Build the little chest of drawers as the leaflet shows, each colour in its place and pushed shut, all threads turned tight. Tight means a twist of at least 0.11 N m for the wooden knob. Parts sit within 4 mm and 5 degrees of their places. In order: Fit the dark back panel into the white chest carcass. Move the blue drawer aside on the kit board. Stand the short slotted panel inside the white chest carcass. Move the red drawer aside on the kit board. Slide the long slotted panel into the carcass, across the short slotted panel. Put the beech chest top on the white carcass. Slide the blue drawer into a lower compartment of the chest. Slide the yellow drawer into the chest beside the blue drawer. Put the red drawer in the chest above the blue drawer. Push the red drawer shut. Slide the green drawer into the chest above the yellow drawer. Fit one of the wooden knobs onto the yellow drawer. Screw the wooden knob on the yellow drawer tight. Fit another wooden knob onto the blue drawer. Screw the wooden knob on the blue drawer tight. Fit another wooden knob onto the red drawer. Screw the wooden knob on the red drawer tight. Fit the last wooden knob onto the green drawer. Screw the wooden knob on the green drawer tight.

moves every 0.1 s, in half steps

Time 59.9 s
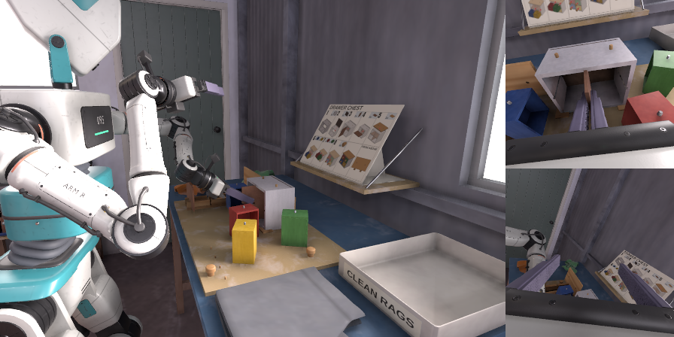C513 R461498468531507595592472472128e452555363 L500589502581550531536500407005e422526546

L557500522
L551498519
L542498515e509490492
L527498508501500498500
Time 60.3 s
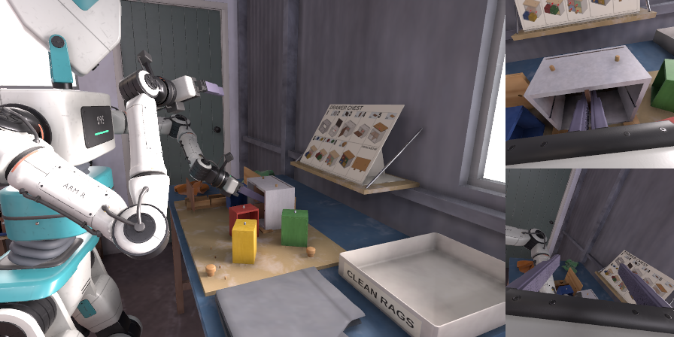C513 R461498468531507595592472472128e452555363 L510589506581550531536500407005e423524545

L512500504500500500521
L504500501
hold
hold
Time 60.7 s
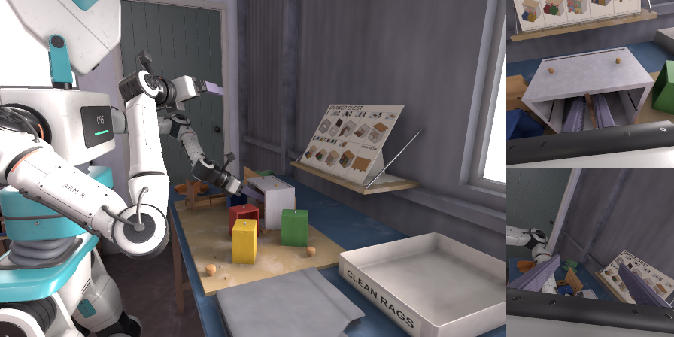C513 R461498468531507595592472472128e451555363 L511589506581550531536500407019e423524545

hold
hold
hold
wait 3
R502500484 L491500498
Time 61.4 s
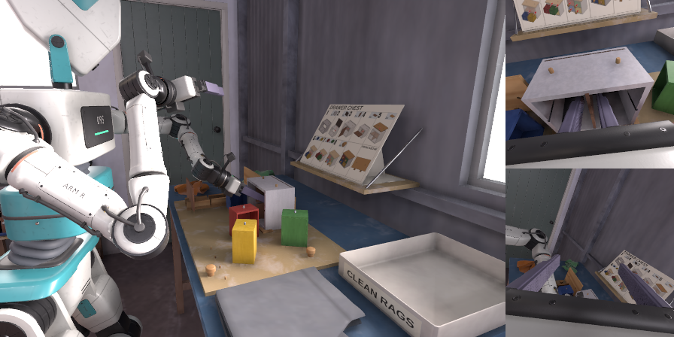C513 R461498467531507595592472472128e451555363 L511589506581550531536500407026e423524545

R504500465 L482500494
R507500442 L467500487
R510500429 L454500481
R508500438 L446490481497498500500
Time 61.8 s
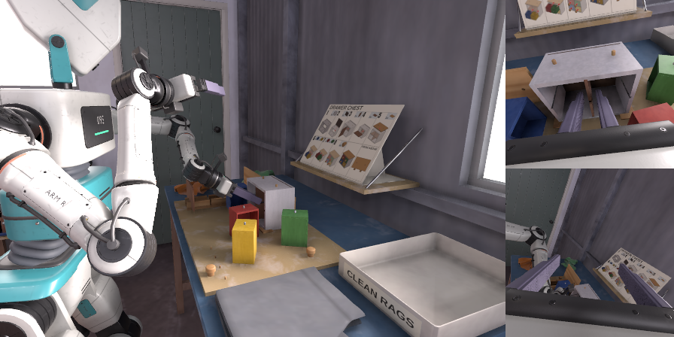C513 R463498456531507595592472472128e448556352 L504589503581550531535500406026e422525546

R505498458 L449476481490494503540
R503500480 L461448482479486507540
L474422485469480511540
L486402489460474512540e492446514
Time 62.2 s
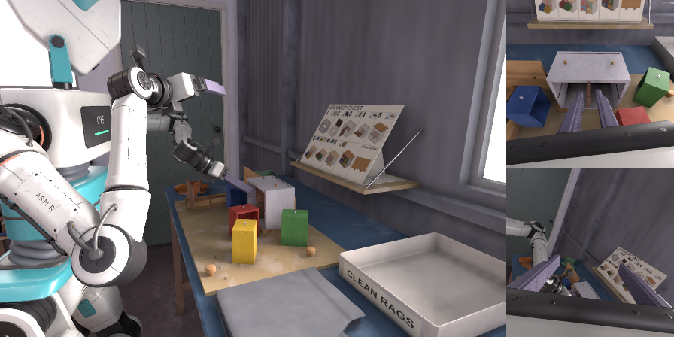C513 R464498450531507595592472472128e446557346 L495576499574560529547485413034e421521548

L492388491456470514540
L496382489456466517540
L494384488458464518540
L495388483459462516500
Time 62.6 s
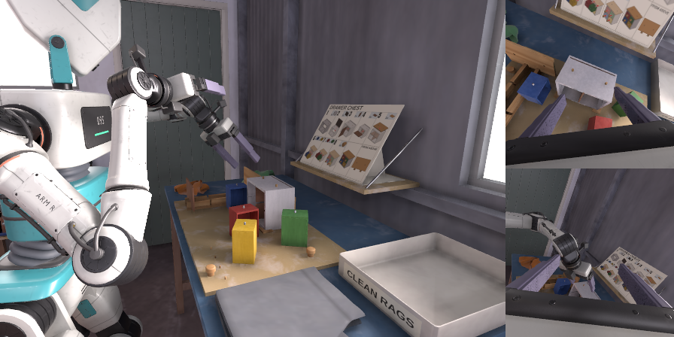C513 R464498450531507595592472472128e446557347 L494553497561575525567468433105e420508548

L502396478462462516500
L517422462465460518500
L531452448467458520500
L533494439470456519500e548482426
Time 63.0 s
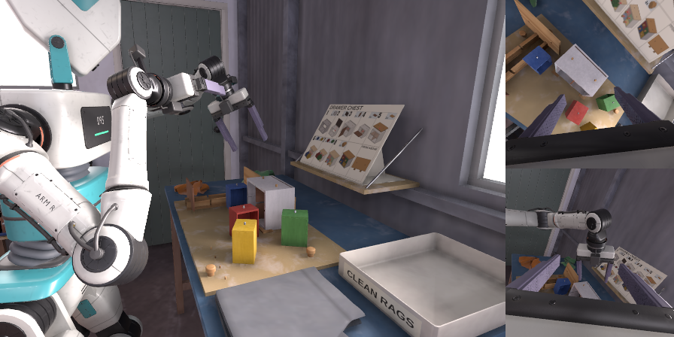C513 R464498450532507595592472472128e446557347 L498535487540590517589465472106e429500536

L523534439472456519500
L501570450474454520500
L480596461477452520500
L463610469478452521500
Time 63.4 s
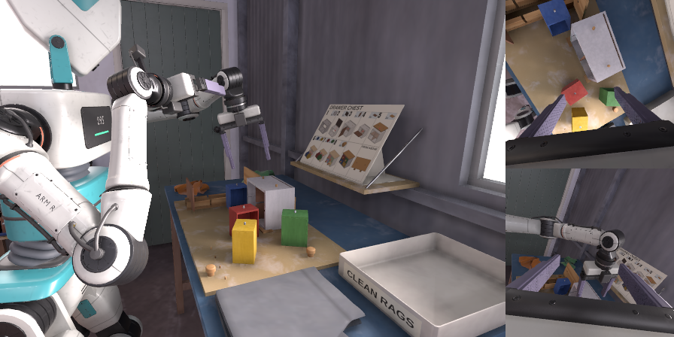C513 R464498450531507595592472472128e446557347 L497552476520597510597479512106e437505526

L455614473480454522500
L457604477484458520500e503554502
L463590479488462519500
L474562485492472514500
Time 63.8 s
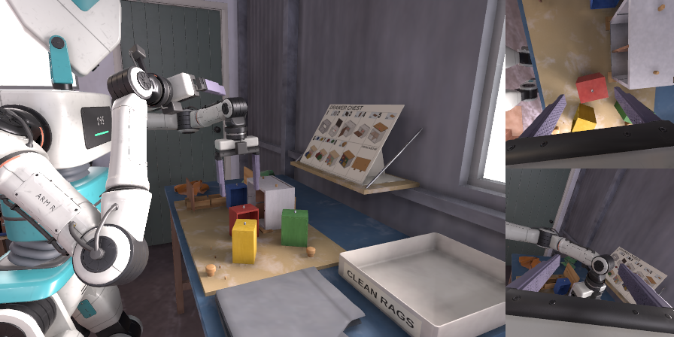C513 R464498450531507595592472472128e446557347 L488574471503600502590496543106e437518526

L485538490494484511500
L494516495
L498504499
hold
hold
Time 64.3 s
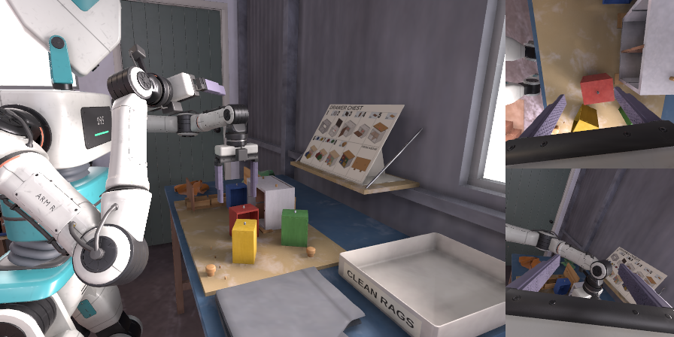C513 R464498450531507595592472472128e446557347 L487577470500600500588500547106e437521525

hold
B506500500
B514500500
B516500500
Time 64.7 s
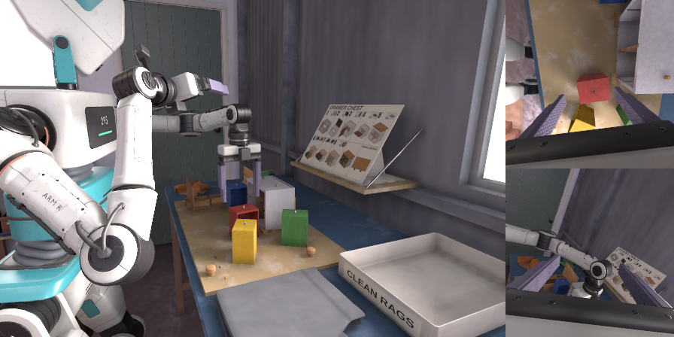C513 R467498451532507595592472472128e449557347 L490577471500600500588500547106e440521526

hold
hold
hold
hold
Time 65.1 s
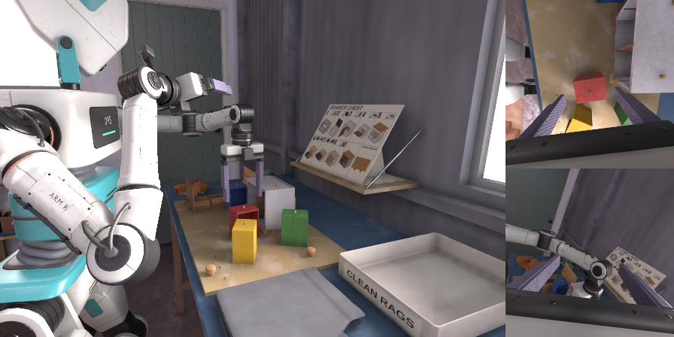C513 R468498451531507595592472472128e451557347 L491576471500600500588500547106e442521526

hold
hold
hold
hold
L500502500
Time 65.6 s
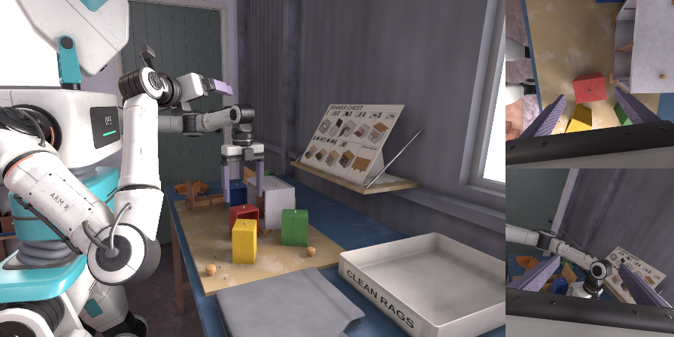C513 R468498451531507595592472472128e451557347 L491577471500600500588500547106e442521526

L500508500
L500518500
L502532501
L502542501
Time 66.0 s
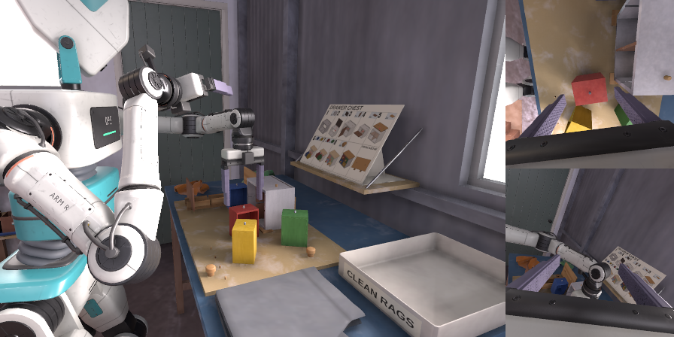C513 R468498451531507595592472472128e451557347 L492581471500600500588500547106e442523526

L502544501
L500540500
L500528500
L500514500498500499466
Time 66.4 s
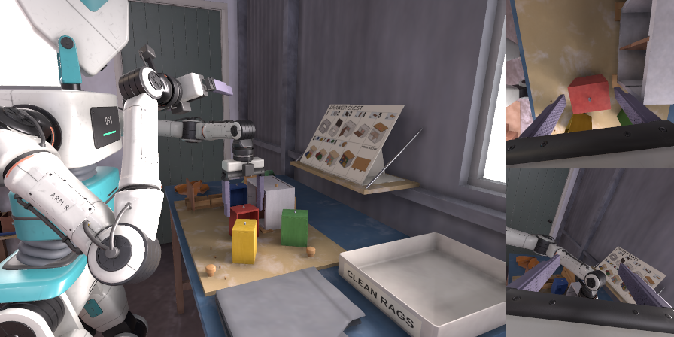C513 R469498451531507595592472472128e451557347 L492589471500600501588500547106e441527526

L500506500
hold
L500502500
hold
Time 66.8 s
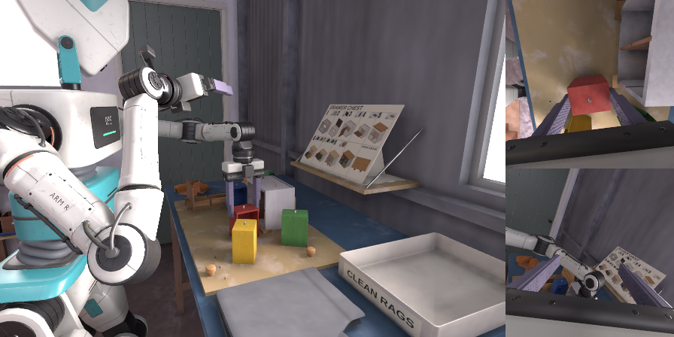C513 R468498451531507595592472472128e451557347 L492590471500600500588500547079e441528527

L500502500
hold
L500502500502500501491
hold
hold
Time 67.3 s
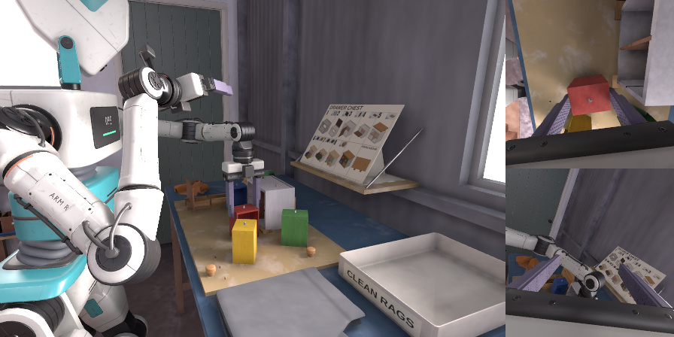C513 R468498451531507595592472472128e451557347 L492590471500600500588500547079e441528526

L500494500
L500486500499500502500
L502476497500506500500
L505470497500514500500
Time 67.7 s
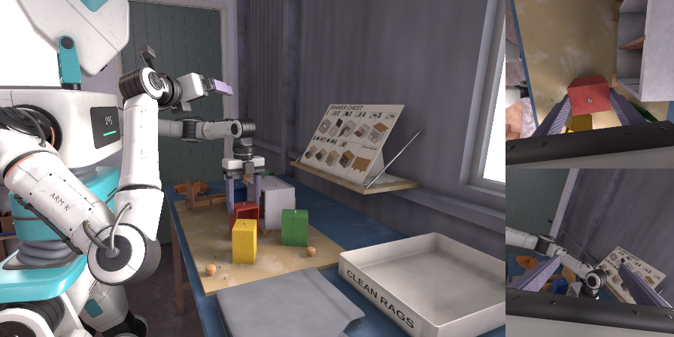C513 R468498451531507595592472472128e451557347 L492586471500600500590500544079e441526526

L512472491500528500500
L515480487500542500500
L520490485500552500500
L521498483498558499500
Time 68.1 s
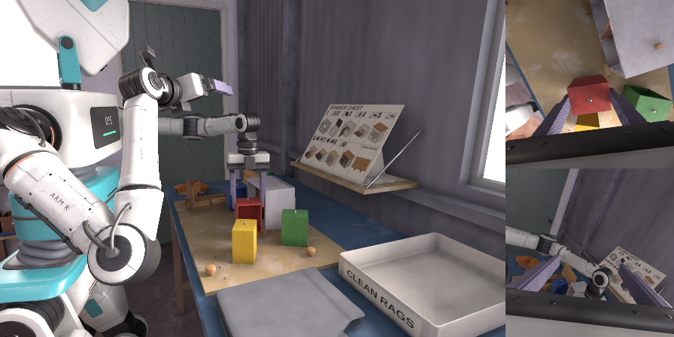C513 R469498451531507595592472472128e451557347 L496583468499600500599501512079e444524522

L522502482498562499500e510488477
L524502483501564498500
L524502483501564498500
L523502480500562500500
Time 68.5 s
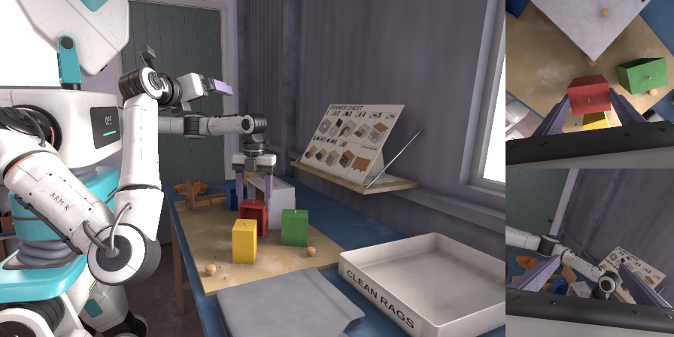C513 R468498451531507595592472472128e451557347 L501584464499600500593501464079e446522516

L522502482500562500500
L522502482498562499500
L521506483498556499500
L517510488501548498500
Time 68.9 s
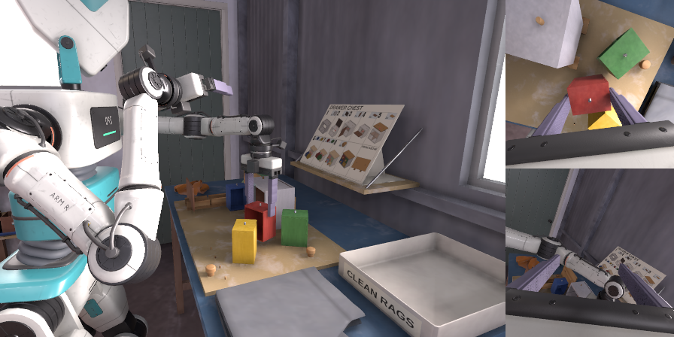C513 R468498451531507595592472472128e451557347 L505585461499600500569500427079e448521509

L512518491501534498500
L507520495500520500500
L502518497
L501512498
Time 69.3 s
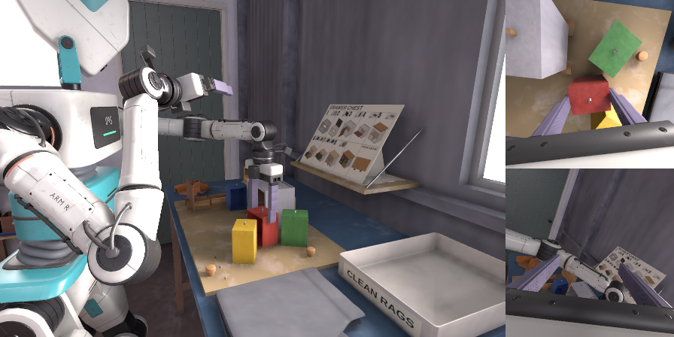C513 R469498451531507595592472472128e451557347 L507589460500600500558501419079e448523506

hold
hold
hold
L500502500498502499500
L500504500
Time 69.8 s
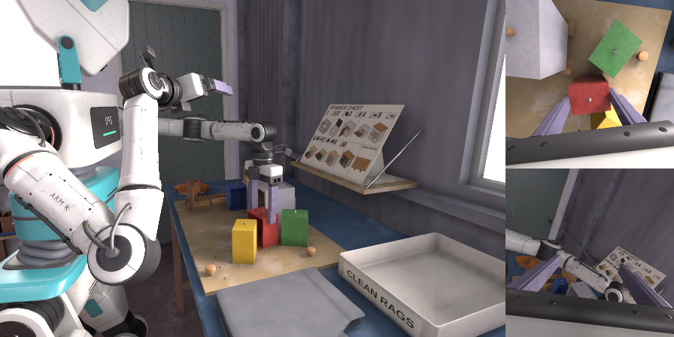C513 R469498451531507595592472472128e451557347 L507589459500600500558500419079e448524507

L499504502
L500504500500500500526
L500504500
hold
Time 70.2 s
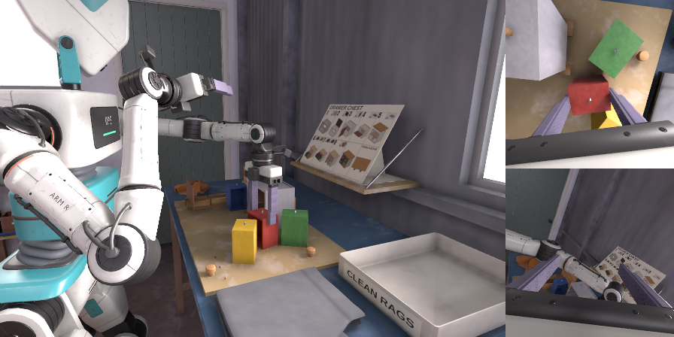C513 R468498451531507595592472472128e451557347 L507590460500600500558500418079e448524507

hold
hold
hold
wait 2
L500492500
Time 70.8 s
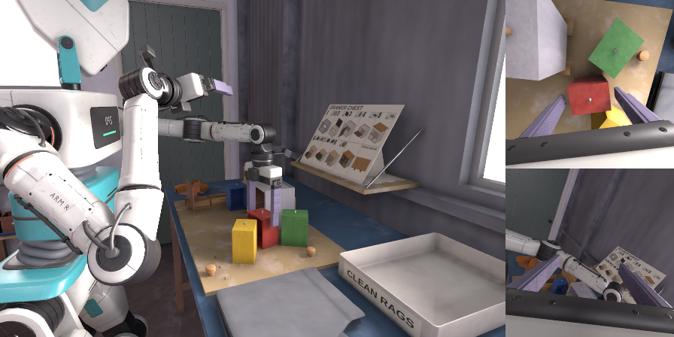C513 R468498451531507595592472472128e451557347 L507590460500600500558500418105e448524507

L498482499
L497468500
L495456506500498500500e499474512
L484454520497492500500e494472536
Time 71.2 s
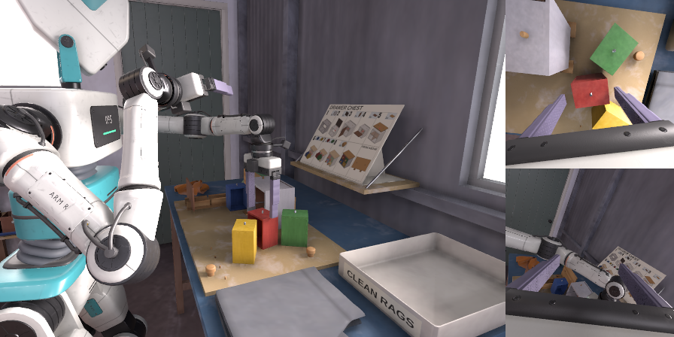C513 R469498451531507595592472472128e450557347 L506582460501600499559499419105e448521508

L472460536494486498460e485488564
L454474558491478498460e468506597
L439486574490470500460e452510613
L431496585487468500460e437514619
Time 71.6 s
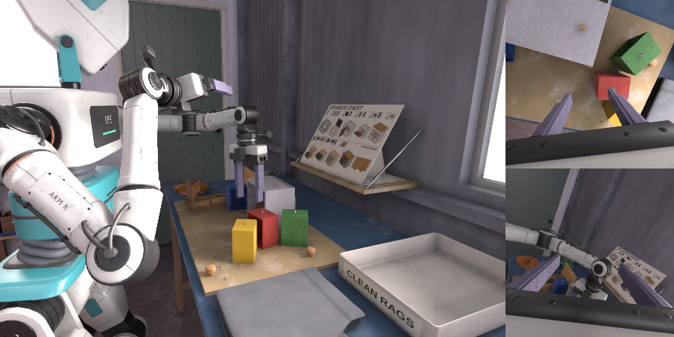C513 R468498451531507595592472472128e450557347 L495577474504600493573493432068e441520528

L427498590486466502464e424512616
L426498592486466502500
L426498592486466502500
L427498590486466505500
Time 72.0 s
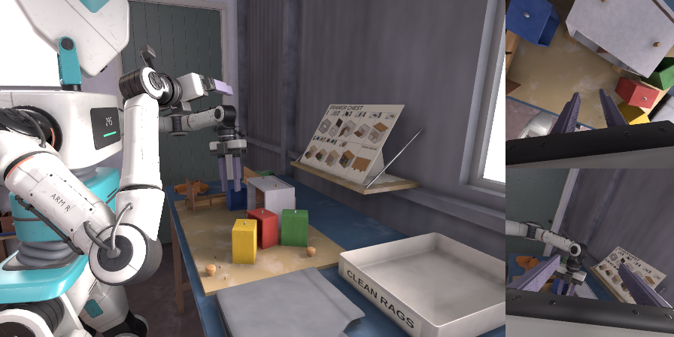C513 R469498451531507595592472472128e451557348 L480577492507599485586486451042e421523552

L426500592486466505500
L426500592485466506500
L426498592485466506500
L428498588485466506500
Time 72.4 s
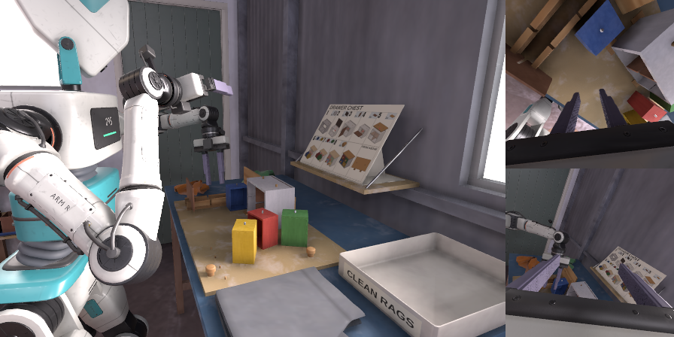C513 R468498451531507595592472472128e451557348 L462576514510596475597485481042e394522567

L428498588485468506500
L427498590484468508500
L427496590484468508500
L428496591484468508500
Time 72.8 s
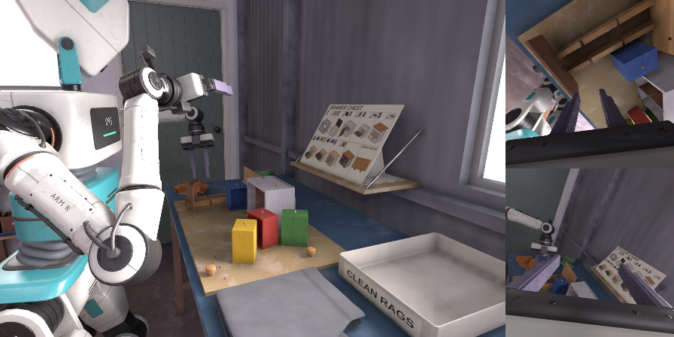C513 R468498451531507595592472472128e451557348 L445575534513593465599489507042e365516570

L428498591485468509500
L429500587484470510500
L434504578484472510500
L450510560489478507500e460488486
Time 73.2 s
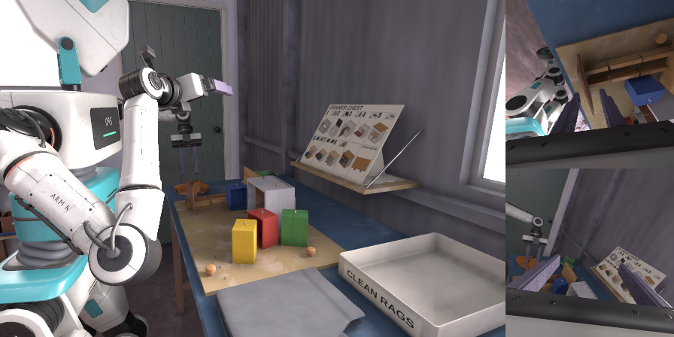C513 R468498451531507595592472472128e451557348 L430576552516589458595497530042e347508566

L466514540493484505500e476496491
L484514518496492505500e490502497
L495514503e502504501
hold
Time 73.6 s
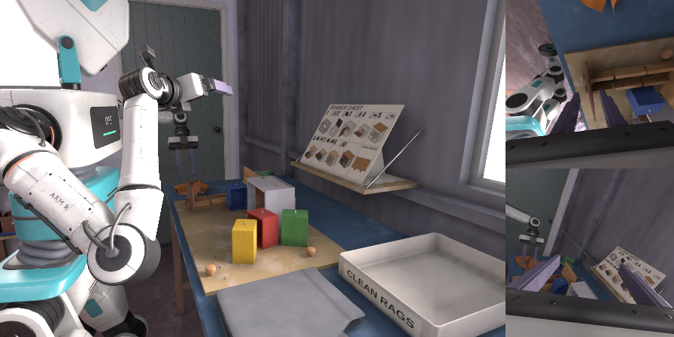C513 R468498451531507595592472472128e451557347 L427578555517588456594500535042e344508565

L498502499500500500500
hold
L500500500
L500502500
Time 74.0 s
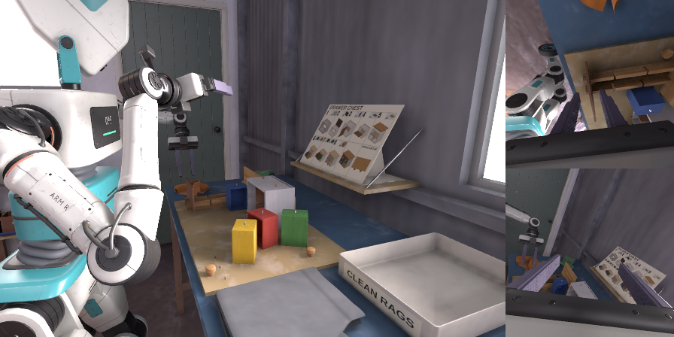C513 R468498451531507595592472472128e451557347 L427579555517588456594500535042e344508565

L502508497
L503516492
L505530484
L507542478
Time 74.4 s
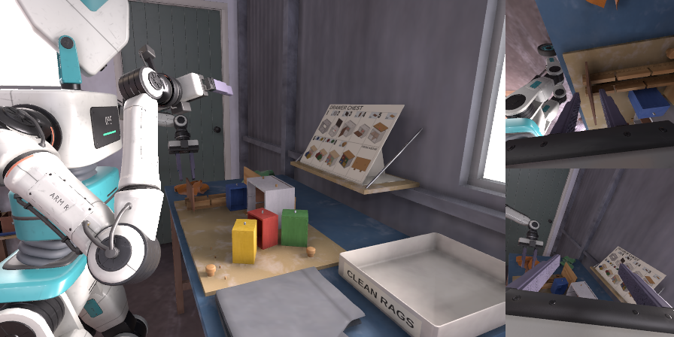C513 R468498451531507595592472472128e451557347 L428584553516588456594500535042e345508565

L510546477
L509546479
L505532484
L503518490500498500460
